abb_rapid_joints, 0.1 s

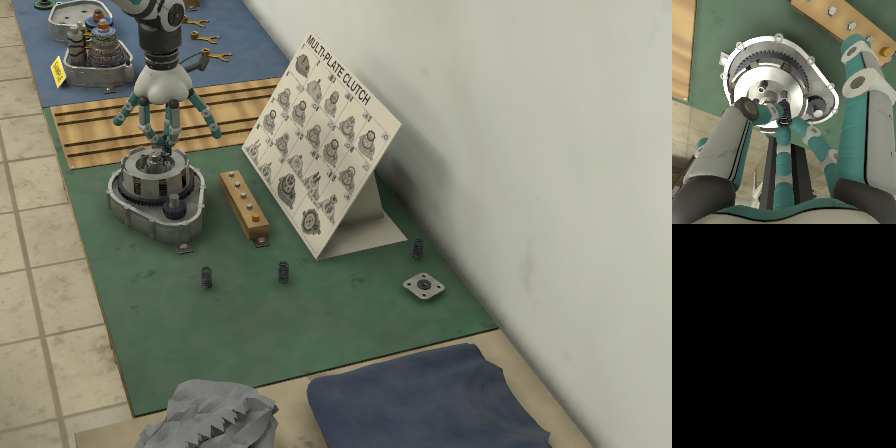R joints -36 37 94 0 49 153, 524 341 963, 0 0 -100, -45 -89 0, 15, tips 0 -15 146, 90 -29 145, 9 12 147, -9 12 146, -100 -33 140. Torso joints 724. Base. Camera 200 -1163 1859, 34 74 -58, 92 -38 6
MoveAbsJ [-36.2,36.7,94.2,0.2,49.0,153.1], vmax, fine, tool0;
g_MoveTo 14.7;
Set_thumb [0.0,-15.3,146.0];
Set_index [89.7,-28.9,145.3];
Set_middle [9.1,12.5,146.6];
Set_ring [-9.3,12.1,146.1];
Set_little [-100.1,-32.6,139.9];
Set_torso [724.5];
Set_base [0.0,0.0,0.0];

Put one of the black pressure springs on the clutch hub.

MoveAbsJ [-36.1,37.2,94.2,0.2,48.4,153.0], vmax, fine, tool0;
g_MoveTo 0.0;
Set_thumb [0.0,-9.3,142.1];
Set_index [89.6,-28.8,145.4];
Set_middle [5.1,6.5,143.3];
Set_ring [-6.1,8.2,143.3];
Set_little [-100.0,-32.7,140.0];
